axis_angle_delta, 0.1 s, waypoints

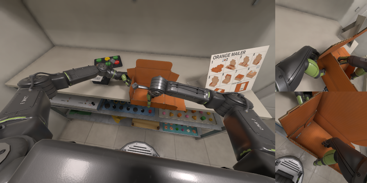R 394 -22 892, -30 0 -95, 95 1 -30, 74, tips 18 15 128, 19 106 124, 2 102 123, -12 107 121, -28 104 102. L 504 99 922, -48 -74 -47, -87 41 26, 24, tips 12 -22 124, 15 -80 125, 6 -44 67, -10 -40 59, -21 -40 54. Base. Head 8 54. Camera 93 12 1408, 59 8 -80, 14 -99 0

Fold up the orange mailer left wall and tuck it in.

right position: -0.8 -0.1 -1.7; rotation: -0.14 0.97 0.20 3.8; gripper: 7.2; thumb: -0.1 0.1 0.0; index: 0.2 0.0 0.0; middle: 0.1 0.1 0.1; ring: 0.0 0.0 0.0; little: 0.0 0.0 0.0
left position: 0.3 -0.4 0.6; rotation: 0.18 0.95 0.26 12.5; gripper: 0.6; thumb: 0.4 -0.5 0.0; index: 0.1 0.7 0.0; middle: 0.0 -0.1 -0.3; ring: 0.0 -0.1 -0.2; little: 0.0 -0.1 -0.2
base: 0.0 0.0 0.0
head: -0.2 -0.3
